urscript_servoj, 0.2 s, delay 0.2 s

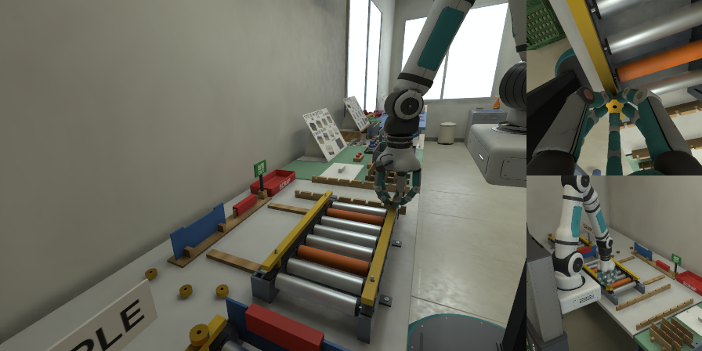R joints -26 13 145 0 22 98, 336 133 107, 1 0 -100, 29 -96 0, 22, tips 0 -18 147, 18 -5 146, 12 16 146, -11 15 147, -17 -5 146. Torso joints 717. Base. Camera 294 873 421, 50 -81 -31, -86 -50 -8
servoj([-0.4455, 0.2240, 2.5351, 0.0003, 0.3761, 1.7188])
rq_move(220)
set_thumb([0.000, -0.018, 0.147])
set_index([0.018, -0.005, 0.146])
set_middle([0.012, 0.016, 0.146])
set_ring([-0.011, 0.015, 0.147])
set_little([-0.017, -0.005, 0.146])
set_torso([0.717])
set_base([0.000, 0.000, 0.0000])

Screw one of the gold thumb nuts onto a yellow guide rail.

servoj([-0.4448, 0.2268, 2.5340, -0.0044, 0.3724, 2.5804])
rq_move(244)
set_thumb([0.000, -0.004, 0.139])
set_index([-0.001, 0.001, 0.135])
set_middle([0.000, 0.000, 0.136])
set_ring([0.000, -0.002, 0.135])
set_little([0.000, 0.002, 0.136])
set_base([0.000, 0.000, -0.0001])
